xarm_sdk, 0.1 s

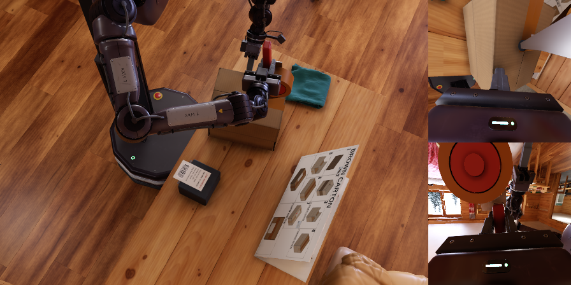R 490 -89 405, 0 97 -25, -99 -3 -13, 22. L 422 -16 213, 2 -58 -81, 3 -81 58, 0. Base. Camera 564 -944 1624, -12 40 -91, 96 28 0
right.set_servo_cartesian([490.1, -89.4, 405.3, -152.6, 73.5, -61.6])
right.set_gripper_position(169)
left.set_servo_cartesian([422.0, -16.4, 213.1, 144.4, 0.4, 2.1])
left.set_gripper_position(0)
base.move(0.0, 0.0, 0.0)

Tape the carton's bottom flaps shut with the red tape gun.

right.set_servo_cartesian([469.2, -90.9, 403.6, -144.4, 71.9, -53.8])
right.set_gripper_position(92)
left.set_servo_cartesian([422.1, -16.7, 209.8, 144.7, 0.4, 2.2])
left.set_gripper_position(29)
